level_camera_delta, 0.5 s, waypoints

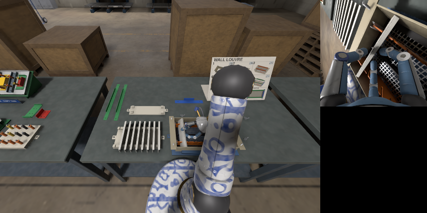R 151 634 365, -73 68 1, 68 73 -1, 32, tips 0 -24 146, 21 12 146, -20 12 146. Base. Head 0 49. Camera 1547, 0 75 66, 100 0 0

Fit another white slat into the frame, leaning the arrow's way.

R490454499499500491499t500501500i499500500m500500500 B500500500
